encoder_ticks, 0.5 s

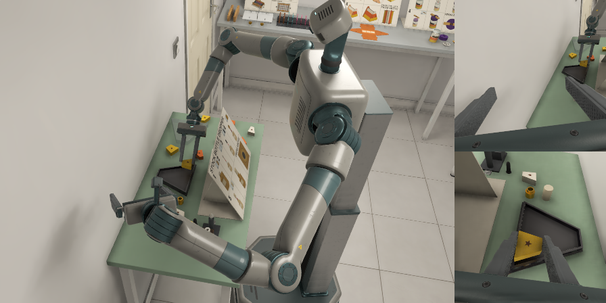R joints 68 58 -116 99 -37 17 -92, 524 -220 70, 18 72 -67, 97 -24 0, 46. L joints 45 51 -15 91 -75 82 -51, 669 323 459, 34 -81 -48, -94 -32 -12, 128. Torso joints 928. Base. Camera 522 1122 1350, -10 -73 -67, -99 9 5
2822,2703,730,3173,1624,2243,1006,46,2565,2624,1883,3087,1194,2978,1470,128,928,0,0,2048

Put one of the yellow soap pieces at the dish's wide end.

2765,2689,771,3135,1636,2248,973,40,2565,2625,1883,3088,1194,2977,1470,128,928,0,0,2048
